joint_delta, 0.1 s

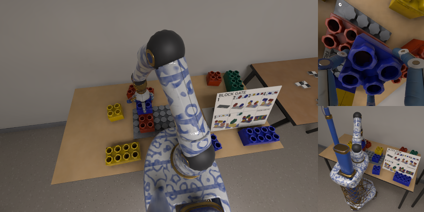R joints -22 36 4 113 -5 30 29, 446 181 149, 1 0 -100, 100 0 1, 109, tips 0 -60 147, 56 31 147, -56 31 147. Torso joints 571. Base. Head -8 60. Camera 6 142 859, 50 -7 -87, -14 -99 0

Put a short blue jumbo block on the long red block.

R499507499499499493501485t500511500i481492500m519492500
